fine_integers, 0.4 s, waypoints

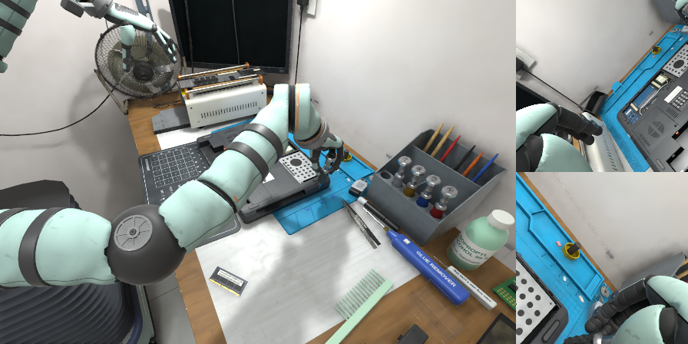R 775 -293 87, -1 -9 -100, 100 -3 0, 13, tips 13 27 105, 20 52 105, 6 54 105. L 523 22 273, 0 0 -100, -100 0 0, 81, tips 13 10 103, 18 -89 104, 3 -90 105. Camera 449 -592 477, 35 64 -68, 87 -49 -2
77469,-29296,8711,22115,21460,-989,1299,1306,2737,10470,2018,5208,10530,564,5384,10516,52287,2169,27313,22203,-22216,-75,8060,1269,1031,10332,1783,-8903,10426,340,-8952,10525

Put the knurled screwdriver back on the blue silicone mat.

77470,-28790,8816,23042,22377,1112,0,1250,3139,10373,2003,5115,10509,552,5114,10453,52286,2169,27310,22206,-22218,-83,8060,1269,1031,10332,1783,-8903,10426,340,-8952,10525
